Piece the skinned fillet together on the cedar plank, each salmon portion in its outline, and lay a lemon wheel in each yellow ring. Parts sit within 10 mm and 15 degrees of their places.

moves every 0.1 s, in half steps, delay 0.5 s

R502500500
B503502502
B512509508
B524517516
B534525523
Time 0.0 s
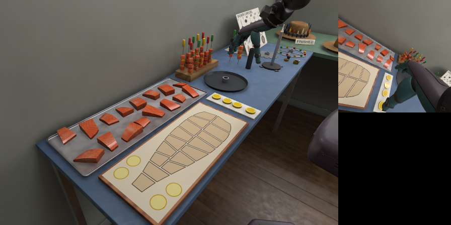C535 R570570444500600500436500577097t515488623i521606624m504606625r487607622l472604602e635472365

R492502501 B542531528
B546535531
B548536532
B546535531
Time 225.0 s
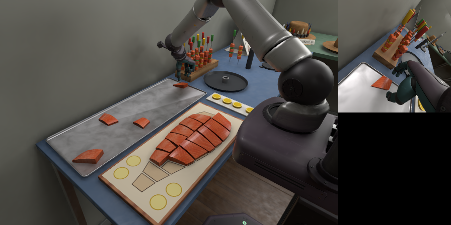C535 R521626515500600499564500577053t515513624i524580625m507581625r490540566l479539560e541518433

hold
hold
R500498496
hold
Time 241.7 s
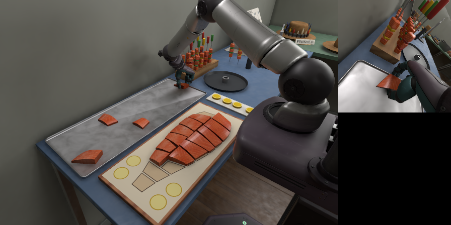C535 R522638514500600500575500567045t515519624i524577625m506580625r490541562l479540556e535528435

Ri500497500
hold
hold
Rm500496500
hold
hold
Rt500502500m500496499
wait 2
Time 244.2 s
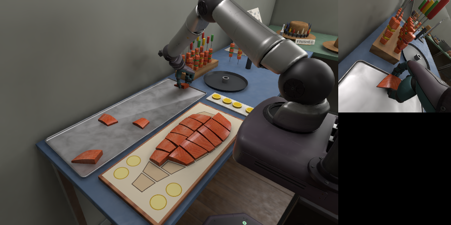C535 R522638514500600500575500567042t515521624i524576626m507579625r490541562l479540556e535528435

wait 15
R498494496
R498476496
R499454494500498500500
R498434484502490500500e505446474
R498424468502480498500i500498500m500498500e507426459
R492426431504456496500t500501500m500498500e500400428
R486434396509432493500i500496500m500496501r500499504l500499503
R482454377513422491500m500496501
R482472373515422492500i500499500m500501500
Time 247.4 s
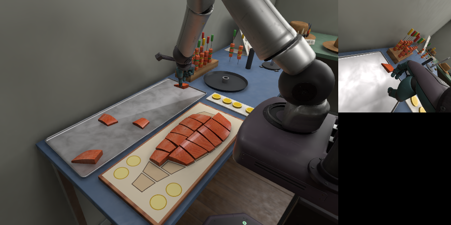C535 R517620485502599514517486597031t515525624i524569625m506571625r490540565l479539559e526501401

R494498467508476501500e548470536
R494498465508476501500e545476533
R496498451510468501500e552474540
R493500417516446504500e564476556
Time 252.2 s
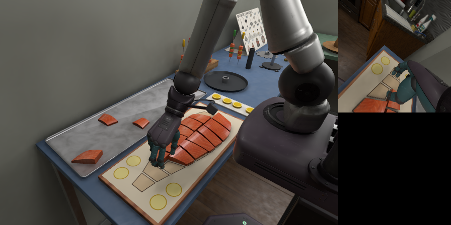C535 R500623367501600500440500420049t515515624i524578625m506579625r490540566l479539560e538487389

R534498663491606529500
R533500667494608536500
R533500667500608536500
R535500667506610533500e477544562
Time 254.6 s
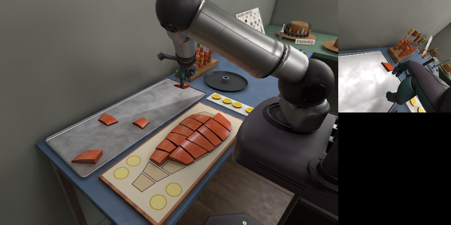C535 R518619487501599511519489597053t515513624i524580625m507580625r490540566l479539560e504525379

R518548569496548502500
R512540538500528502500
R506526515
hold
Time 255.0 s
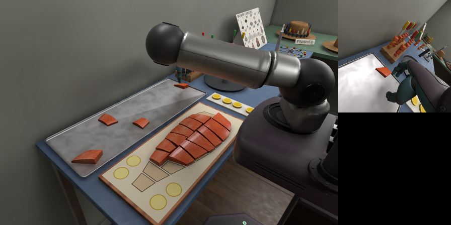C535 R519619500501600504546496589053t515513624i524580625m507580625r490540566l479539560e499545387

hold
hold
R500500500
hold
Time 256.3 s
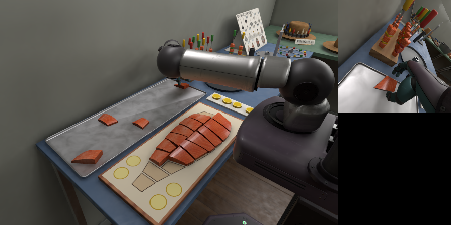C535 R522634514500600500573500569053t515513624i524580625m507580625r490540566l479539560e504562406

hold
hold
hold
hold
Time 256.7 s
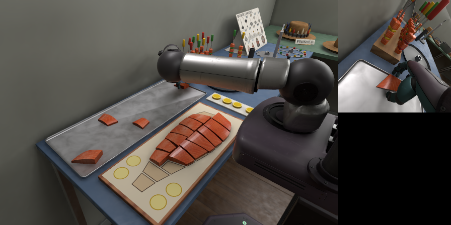C535 R522638514500600500573500569053t515513624i524580625m507580625r490540566l479539560e505566406

R500500498
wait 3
Rt500505500i500495500m500495500
Rt500502500i500499500m500499500
Rt500504500i500499500m500499500r500500498l500500498
Rt500504500i500499500m500498500r500500497
Rl500500497
Rr500501498
Rt500502500i500498500m500497499r500501498l500501498
R502498500
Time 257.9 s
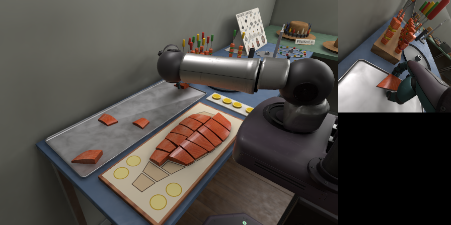C535 R522638514500600500573500569049t515515624i524578625m507579625r490540566l479539560e505566406

R502494500t500502500
R502478498t500503500m500497500
R500456496i499498500
R500436486500492500500m500497500
R500434480500488500500t500502500i500498500m500497500
R500454482t500504500i500495500m500495500r500499504l501499504
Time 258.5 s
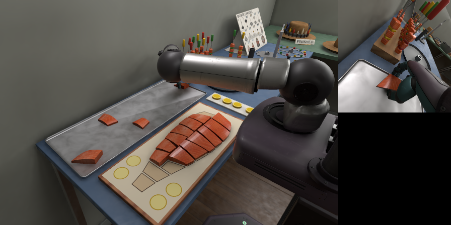C535 R522638514500600500573500569046t515518624i524577626m507579625r490541562l478540556e505566406

R501478490500494500500i500495500m500495500
Rt500501500i500499500m500499500
Rt500503500i500498500m500499500r500500499l500500499
Rt500502500m500499500r499500500l499500500
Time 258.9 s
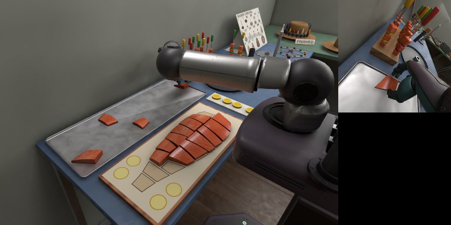C535 R522633514500600500572500569041t515520624i523575626m507576625r490541562l478540556e504562405

Ri500497500m500498500r500501498l500500499
Rt500499500i500499500r500500501l500500501
hold
hold
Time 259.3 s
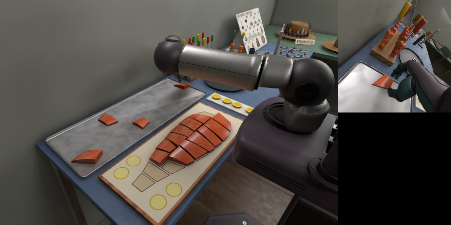C535 R521627511500600500569500573033t515524624i523571626m507571625r491540566l479539559e503557402

hold
R502478500t500494500i500506500m500506500
R504464504500502500500t500489500i500511500m500511500
R505476511500506500500
R506506515500510500500
R507530513
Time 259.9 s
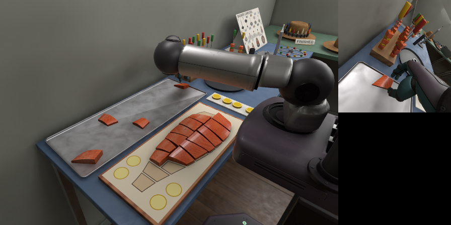C535 R521627512500600500568500573031t515524624i523569626m507570625r490540566l478539559e503557402

R505534509
R504524502
hold
hold
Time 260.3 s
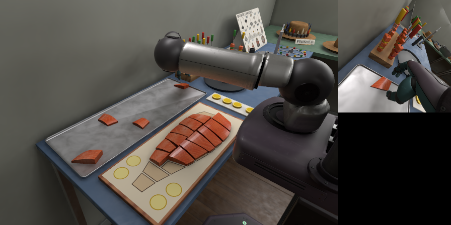C535 R522623512500600500570500572050t515514624i523579626m507580625r490540566l478539559e503555403

hold
hold
R502522500
R502542500
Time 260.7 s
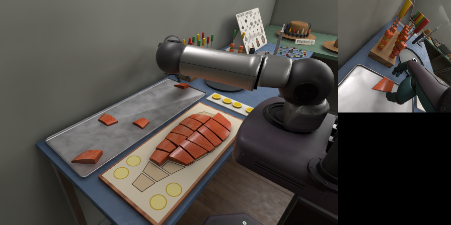C535 R522628514500600500572500570052t515513624i523580626m507580625r490540566l478539559e504559405

R502554498e504538504
R500548498
R500530498
hold
R502504500
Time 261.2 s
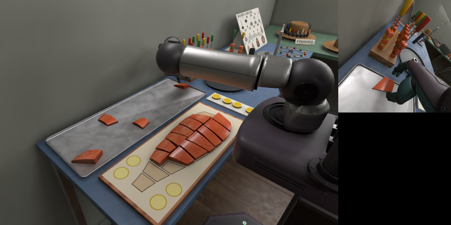C535 R522630514500600500572500570052t515513624i523580626m507580625r490540566l478539559e504559406

hold
hold
hold
Rt500511500i500490500m500489500
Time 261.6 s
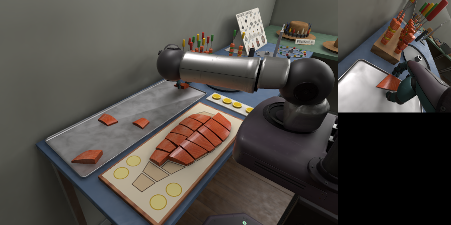C535 R522638514500600500572500570052t515513624i523580626m507580625r490540566l478539559e504564406

Rt500505500i500498500m500498500
Rr500501498l501500498
Rt500504499i500497499m499497499r500500497
Rl500500497
Rr500500498l500501498
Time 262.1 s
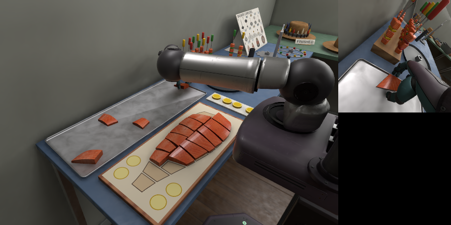C535 R522638514500600500572500570052t515513624i523579626m507580625r490540566l478539559e505565406

Ri500497500
hold
hold
R500496498
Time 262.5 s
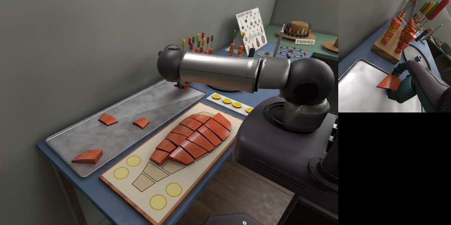C535 R522638514500600500572500570043t515520624i524576625m506578625r490540564l479539558e505565406

R500484498r500501499
R500474498
hold
R502486498
Rt500502500i500499500m500498500
hold
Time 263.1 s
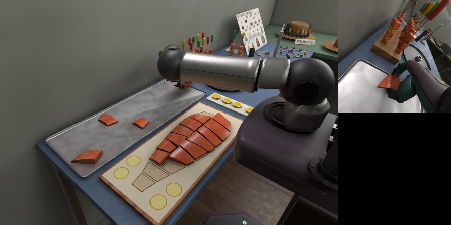C535 R522638514500600500572500570042t515521624i524576626m506577625r490540562l479540556e505565406

Rt500502501i500496500m500496500r500499505l500499504
Rt500501500i500498500m500499500r500499504l500499503
Rt500497500i500502500m501501500r500499504l500499503
R498500496t500489500i500510500m501510500
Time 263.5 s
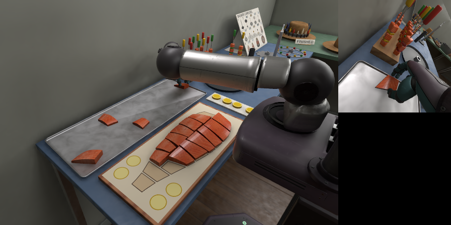C535 R522635514500600500572500570038t515522624i524573625m506574625r490541561l479540556e504563406

R495502493m500509500
R491502489
R493502491
R493502491
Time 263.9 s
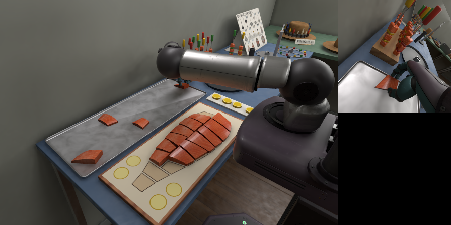C535 R522635514500600500572500570033t515524624i524571625m506572625r491540565l479539559e504563406

R493504491
R491504489
R491506489
R491508487
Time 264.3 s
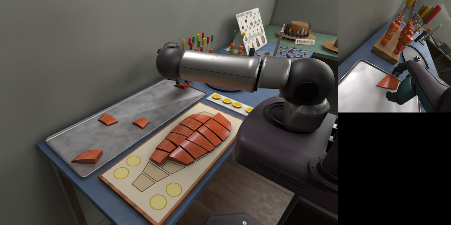C535 R521635513500600500572500570053t515513624i524580625m506581625r491540566l479539560e504563405

R489510487
R487510486
R486510484
Rm501499501
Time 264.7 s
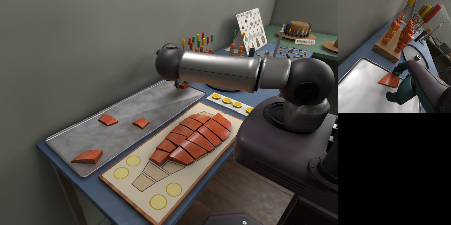C535 R519636512500600500572500570054t515513624i524580625m506581625r491540566l479539560e503563404

R497506494
R502506500
hold
hold
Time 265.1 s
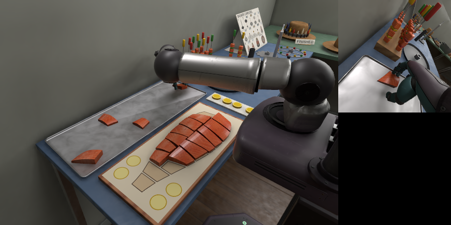C535 R518637510500600501572499570054t515513624i524582625m506582625r491540566l479539560e503564402

Ri500498500
Rm499499500
hold
R502504498
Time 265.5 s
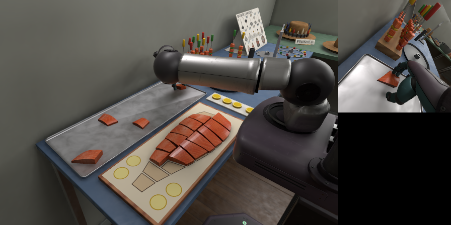C535 R517637509501600501572499570055t515512624i524582625m507581625r491540566l479539560e502564401

R504498500
R506492503i499498501m500499501
R509490505
R511492507
R511494507
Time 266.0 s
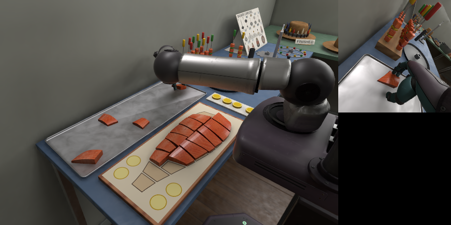C535 R517637509501600501572499570054t515512624i524581625m506581625r491540566l479539560e502564401

Ri500501499m500501499
Ri501501499
hold
Ri501501500
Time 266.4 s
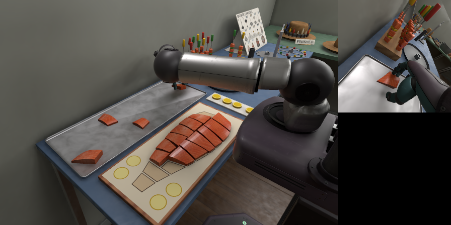C535 R517636510500600500572499570053t515512624i523580626m506580626r491540566l479539560e502563402

Ri500501500
R502500500500508500500
R502500502500520500500
R502504504500524500500
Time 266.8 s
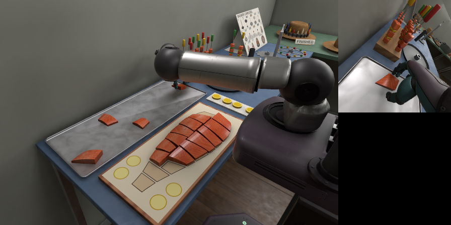C535 R518636510500600500572500570053t515512624i523580625m506580625r491540566l479539560e503563403

R502508502
R500510500
R500508500
R502506500
hold
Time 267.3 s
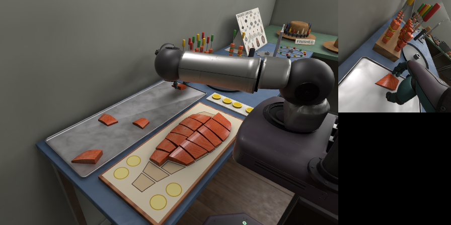C535 R518636511500600500574500567054t515512624i524581625m506581625r491540566l479539560e503563404

hold
hold
hold
R502500498t500508500i500493500m500493500
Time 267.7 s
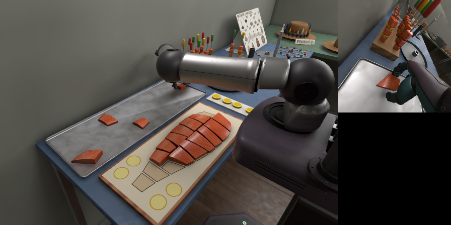C535 R518637511500600500579500561054t515512624i524581625m506581625r491540566l479539560e504565405

R500500498t500503500i500499500m500499500
R500500498t500504500i500499500m500499500r499501498l500501498
Rt500503500i500499500m500499500r500500497
Rt500504500i500496500m500495500r499500500l501500500
Rt500504500i500496500r500500502
Rt500504500i500495500m500495500r500500502
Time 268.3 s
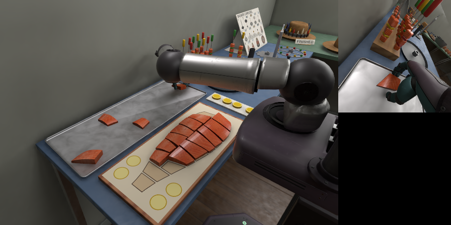C535 R518638511500600500579500561051t515514624i524579625m506579625r491540566l479539560e504566405

R502494500t500504500m500495500l500500501
R502480500t500504500i500495500e500498502
R502466498i500498500m500498500r500500499l500500499e498490500
R502458498t500505499i500498500m500498499r500500497l500500498e496484496
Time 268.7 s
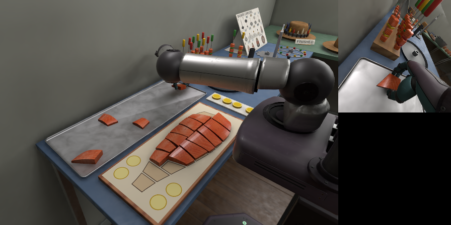C535 R518638511500600500579500561043t515519624i524576625m506576625r490540564l479540558e504566405

R502460498l500500497
R502472500t500505499r500500497
Rr500501498l500501498
hold
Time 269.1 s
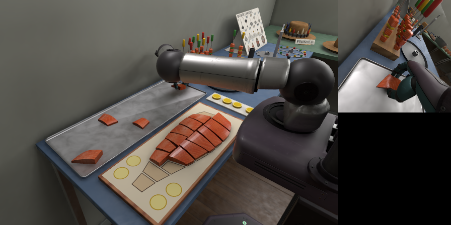C535 R518637511500600500579500561037t515521625i524572625m506572626r490540566l479539560e504565405

hold
hold
R499482494500496500500
R496464483500488500500
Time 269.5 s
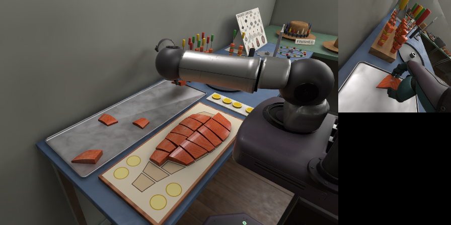C535 R518631511500600500579500561035t515522624i524572626m506571625r490540563l479539557e504562404

R483446456502464498500
R470444424504440496500e465434383
R460454395511416493500e467414349
R459468381517406490500e482398343
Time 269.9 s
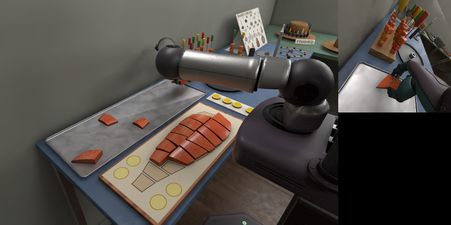C535 R518630511500600500579500561035t515522624i524572626m506571625r490541562l478540556e504562405

R468484392521418490500
R480492413519436492500
R486498432517448494500
R490502443515454496500
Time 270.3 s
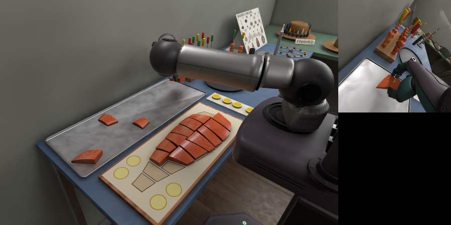C535 R514622503501600502563498577035t515522624i524572626m506571625r490541562l478540556e500555395

R492504443515458496500
R493498441516458498500e615328602
R487492438516454500500
R479490437518452504500
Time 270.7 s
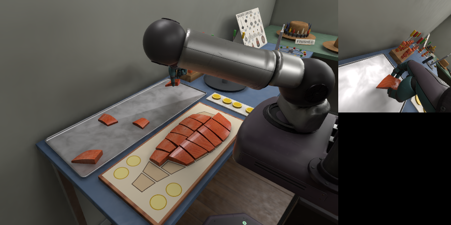C535 R509619487502599513523487597035t515522624i524572626m506571625r490541562l478540556e499538373

R475490435517450506500e578438571
R477496417517438506500e570456570
R478496391517418508500
R479498367513402510500
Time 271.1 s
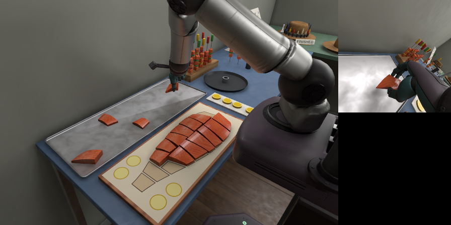C535 R508621477500598521498479598035t515522624i524572626m506571625r490541562l478540556e511512380

R479498349507392509500
R482500339498390504500
R486500337491390495500
R492500338490394485500
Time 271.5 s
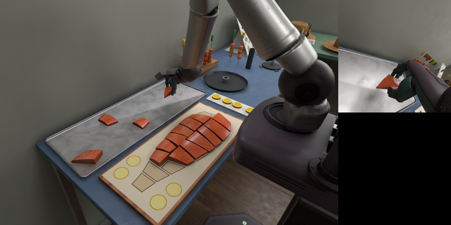C535 R504620466491595530469469590035t515522624i524572626m506571625r490541562l478540556e525498394

R496500341491396477500
R500500341493398471500e528466467
R502502343498400468500
R504502343502400466500
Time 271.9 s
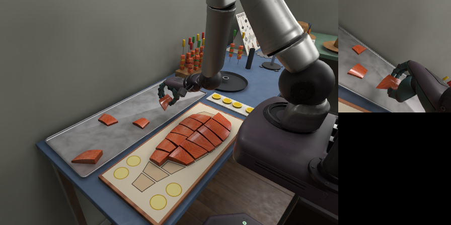C535 R499619441472593522425464555035t515522624i524572626m506571625r490541562l478540556e534495402

R506502344508402467500
R508504346511406473500
R509510352512410479500
R509518368510420487500
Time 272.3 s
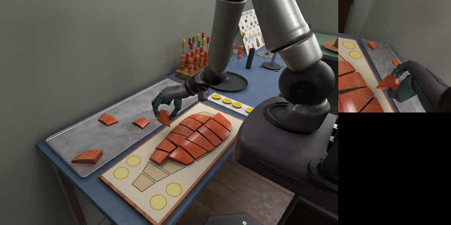C535 R498619413476597501403476503035t515522624i524572626m506571625r490541562l478540556e540490401

R509526390507434493500
R507530422502454496500
R506532450500472498500
R505522476500486500500
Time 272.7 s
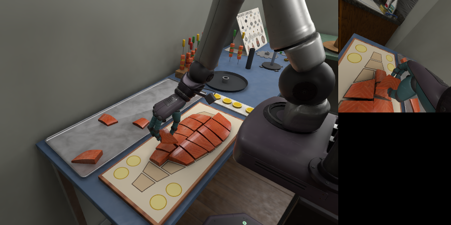C535 R499619386494600497414493450035t515522624i524572626m506571625r490541562l478540556e542485392

R503512490
hold
hold
R504500500
